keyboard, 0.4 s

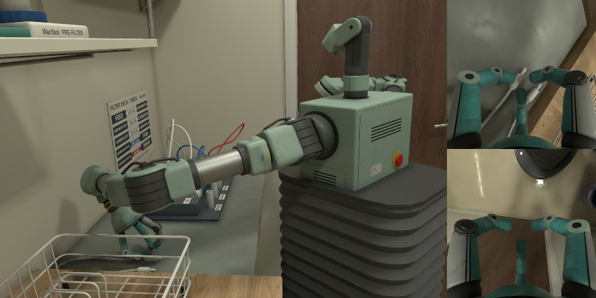R 427 412 1391, 20 97 -16, -79 25 57, 33, tips 0 -24 133, 21 13 133, -21 12 132. L -223 526 902, 55 81 -19, 77 -58 -26, 25, tips 0 22 131, 17 -10 131, -18 -10 131. Base. Camera 552, -2 27 96, 100 6 0

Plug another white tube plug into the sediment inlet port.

L> f14 s3 x2 thumb 0 -2 1 index 0 0 2 middle -1 0 2
